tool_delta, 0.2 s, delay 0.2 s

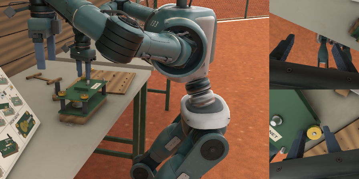R -215 440 1334, 0 100 1, -81 0 59, 38. L -240 242 859, 0 100 0, 6 0 100, 80. Base. Camera 559, 1 35 94, 100 -2 0

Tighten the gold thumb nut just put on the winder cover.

R500500500500500457480 L500500500 B500500500
